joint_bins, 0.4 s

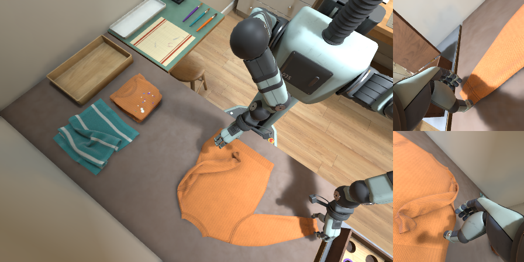R joints 124 -4 54 126 72 13 57, 413 -68 882, 0 -1 -100, 92 -38 1, 45, tips 12 10 105, 18 68 105, 3 69 105, -11 68 102. L joints 132 36 1 119 30 30 10, 448 396 822, 0 0 -100, -78 -63 0, 44, tips 12 -11 104, 18 -67 105, 3 -67 105, -10 -68 102. Torso joints 700. Base. Camera 711 -55 1616, -33 -18 -93, -61 79 7

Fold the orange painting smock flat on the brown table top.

107 79 136 76 145 93 165 145 128 128 128 128 128 128 128 128 128 128 128 128 153 121 129 140 141 113 137 141 128 128 128 128 128 128 128 128 128 128 128 128 127 128 128 128
